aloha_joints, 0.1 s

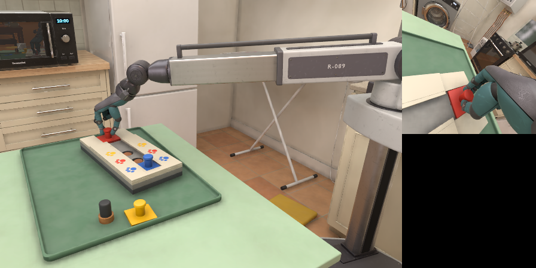R joints 26 85 289 -2 -46 6, 849 -377 68, 4 1 -100, 86 -51 3, 16, tips 14 30 121, 24 62 123, 6 61 121, -8 29 64, -17 31 56. Torso joints 635. Camera 886 647 470, -31 -87 -38, -94 33 2
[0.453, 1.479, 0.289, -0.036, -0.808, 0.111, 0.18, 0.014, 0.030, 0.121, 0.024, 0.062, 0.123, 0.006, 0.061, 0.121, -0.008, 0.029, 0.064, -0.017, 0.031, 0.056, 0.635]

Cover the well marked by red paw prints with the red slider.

[0.451, 1.479, 0.287, -0.039, -0.809, 0.115, 0.01, 0.017, 0.043, 0.117, 0.022, 0.052, 0.121, 0.007, 0.059, 0.120, -0.009, 0.029, 0.063, -0.017, 0.031, 0.057, 0.635]
